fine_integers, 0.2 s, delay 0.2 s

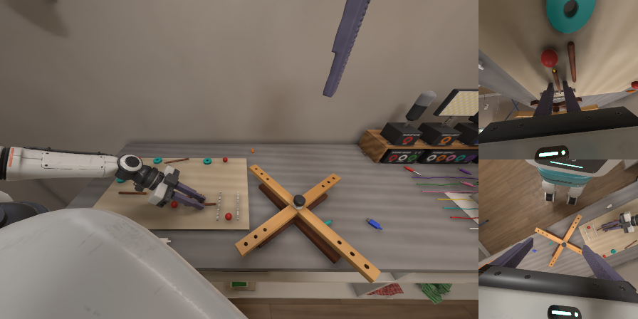R 372 7 474, 0 0 -100, 0 100 0, 128. L 340 366 29, 43 -56 -71, 79 61 0, 24. Base. Head 36 40. Camera 139 49 528, 62 44 -64, 58 -81 0
37213,730,47396,-3,31413,6,12800,33963,36583,2898,10615,21517,-4440,2362,0,0,0,6199,7002

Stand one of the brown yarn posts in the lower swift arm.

37232,743,47393,-3,31416,4,12800,33965,36583,2805,10608,21570,-4444,0,7,1,4,6202,7002
